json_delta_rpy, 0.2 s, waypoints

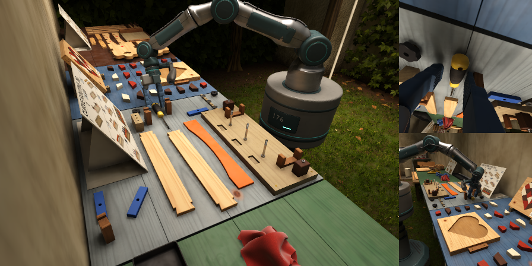R 503 -455 33, 15 45 -88, -92 38 4, 46. Base. Camera 1156 344 597, -62 -53 -58, -66 75 3

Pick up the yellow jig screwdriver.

{"arm": {"position": {"x": 0.3, "y": -0.6, "z": -5.6}}, "base": {"forward": 0.1, "left": 0.0, "turn_left": 0.0}}
